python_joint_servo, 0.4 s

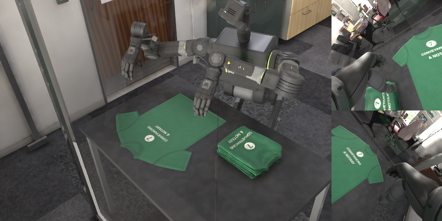R joints 30 75 26 115 82 -103 15, 396 -451 231, 0 -1 -100, 100 6 0, 78, tips 15 0 124, 21 93 126, 4 94 125, -12 94 122, -28 97 106. L joints 116 20 -80 105 72 -94 78, 493 -7 221, 0 0 -100, -100 9 0, 78, tips 15 0 124, 21 -93 126, 4 -94 125, -12 -94 122, -28 -97 106. Torso joints 175. Base. Camera 1547 562 1152, -64 -47 -62, -53 84 -9
right.servo_j([0.531, 1.308, 0.452, 2.004, 1.429, -1.802, 0.269])
right.gripper.move(0.078)
right.move_thumb(0.015, 0.000, 0.124)
right.move_index(0.021, 0.093, 0.126)
right.move_middle(0.004, 0.094, 0.125)
right.move_ring(-0.012, 0.094, 0.122)
right.move_little(-0.028, 0.097, 0.106)
left.servo_j([2.027, 0.343, -1.400, 1.831, 1.259, -1.645, 1.365])
left.gripper.move(0.078)
left.move_thumb(0.015, 0.000, 0.124)
left.move_index(0.021, -0.093, 0.126)
left.move_middle(0.004, -0.094, 0.125)
left.move_ring(-0.012, -0.094, 0.122)
left.move_little(-0.028, -0.097, 0.106)
torso.move(0.175)
base.move(0.000, 0.000, 0.000)

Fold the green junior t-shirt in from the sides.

right.servo_j([0.641, 1.387, 0.160, 1.993, 1.483, -1.581, 0.215])
right.gripper.move(0.055)
right.move_thumb(0.015, 0.018, 0.124)
right.move_index(0.021, 0.082, 0.126)
right.move_middle(0.004, 0.085, 0.125)
right.move_ring(-0.012, 0.082, 0.122)
right.move_little(-0.027, 0.084, 0.110)
left.servo_j([1.974, 0.394, -1.381, 1.939, 1.252, -1.553, 1.247])
left.gripper.move(0.055)
left.move_thumb(0.015, -0.018, 0.124)
left.move_index(0.021, -0.082, 0.126)
left.move_middle(0.004, -0.085, 0.125)
left.move_ring(-0.012, -0.082, 0.122)
left.move_little(-0.027, -0.083, 0.110)
torso.move(0.174)
